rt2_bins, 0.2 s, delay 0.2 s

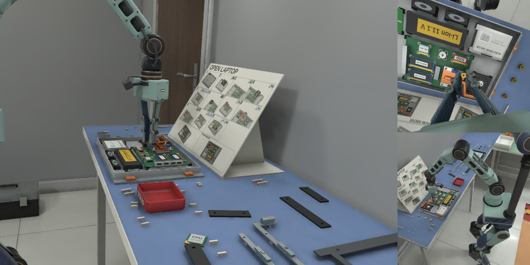R 519 -70 44, 1 0 -100, -24 97 0, 14. Base. Camera -89 -987 329, 65 73 -23, 76 -65 7

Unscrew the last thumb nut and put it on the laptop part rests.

0 128 128 128 128 129 214 255 128 128 128
